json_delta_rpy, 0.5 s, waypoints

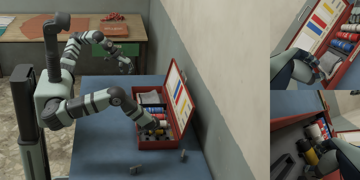R 567 -28 20, 27 15 -95, -3 99 14, 34, tips 12 14 104, 19 60 105, 3 61 105, -10 60 102. L 425 299 225, 9 -2 -100, -98 17 -9, 23, tips 13 -21 104, 18 -57 105, 3 -57 105, -11 -57 103. Base. Camera 317 -1406 1132, 8 85 -52, 100 -8 3

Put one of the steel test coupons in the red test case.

{"right": {"position": {"x": -0.5, "y": -1.8, "z": 19.0}, "grip": 0.41, "thumb": {"thumb_x": 0.0, "thumb_y": 0.9, "thumb_z": -0.1}, "index": {"index_x": -0.2, "index_y": -0.1, "index_z": -0.1}, "middle": {"middle_x": 0.0, "middle_y": 0.3, "middle_z": 0.1}, "ring": {"ring_x": 0.0, "ring_y": 0.1, "ring_z": 0.0}}, "left": {"position": {"x": 0.2, "y": -0.2, "z": 0.0}, "rotation": {"roll": 0.1, "pitch": 0.0, "yaw": 0.0}, "thumb": {"thumb_x": 0.0, "thumb_y": -0.1, "thumb_z": 0.0}, "index": {"index_x": 0.2, "index_y": -0.8, "index_z": 0.1}, "middle": {"middle_x": 0.0, "middle_y": 0.1, "middle_z": 0.0}, "ring": {"ring_x": 0.0, "ring_y": -0.1, "ring_z": 0.0}}, "base": {"forward": -0.2, "left": 0.0, "turn_left": 0.0}}
